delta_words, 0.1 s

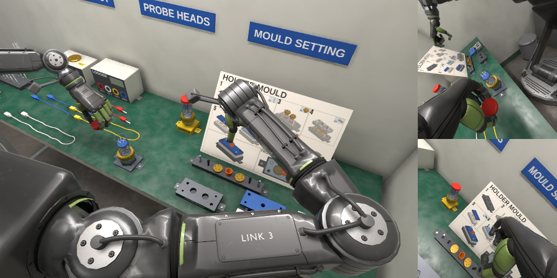R 76 513 505, 0 100 0, 26 0 97, 28, tips 16 17 106, 16 76 108, 6 44 74, -10 41 66, -21 39 59. L -376 613 634, -1 100 0, -88 -1 47, 38, tips 15 -21 124, 21 -73 125, 4 -74 125, -13 -68 122, -28 -70 110. Camera 738, 1 73 68, 100 -2 0

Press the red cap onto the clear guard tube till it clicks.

R right 0 tipaway 0 open 1i500500500m500500500r500500499l500500500 L right 38 up 20 near 28 tipaway 0 close 15t501490498i500506499m500503499r500500500l500500500
